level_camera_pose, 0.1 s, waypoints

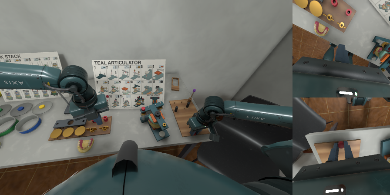R 244 511 248, -1 100 0, -97 0 -26, 18. L -192 382 232, 0 100 -1, 92 0 40, 0. Base. Head -8 46. Camera 534, 0 72 69, 100 0 0
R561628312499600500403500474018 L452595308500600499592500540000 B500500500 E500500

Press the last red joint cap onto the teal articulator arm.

R561628312500600500403500476000 E503500
